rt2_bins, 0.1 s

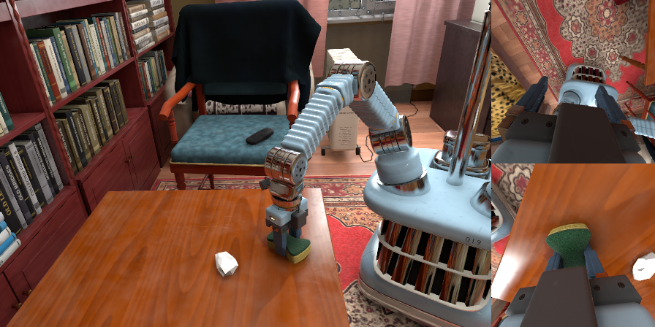R 602 -281 15, -1 0 -100, 98 -22 -1, 41. L 425 203 363, 0 0 -100, 0 -100 0, 94. Camera 1191 61 613, -70 -54 -47, -58 81 -7

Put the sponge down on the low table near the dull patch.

0 135 126 127 128 128 128 149 128 128 128 128 128 128 0
